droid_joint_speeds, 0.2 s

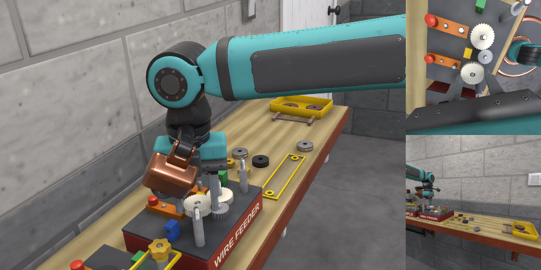R joints -7 -20 116 0 84 -107, 446 49 978, 0 0 -100, -91 -41 0, 48. Camera 177 509 1350, 43 -80 -42, -90 -43 -9

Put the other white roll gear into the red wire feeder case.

[-0.01, 0.00, 0.04, 0.00, -0.04, 0.01, 0.66]
